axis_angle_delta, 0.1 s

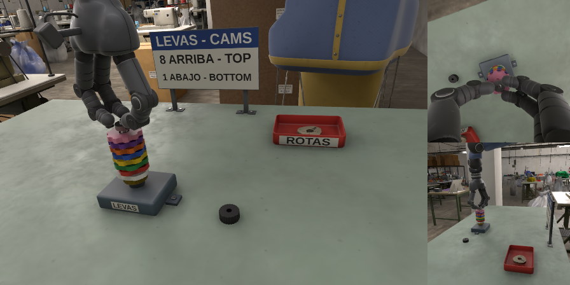R 887 -78 144, 1 -5 -100, -6 -100 4, 11, tips 0 -19 159, 15 14 161, -15 15 160. Camera 1140 293 315, -70 -54 -46, -58 81 -8

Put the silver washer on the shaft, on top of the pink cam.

position: 0.0 0.0 -0.4; gripper: 0.0; thumb: 0.0 0.8 -0.5; index: 0.0 -0.7 -0.3; middle: 0.0 -0.6 -0.3
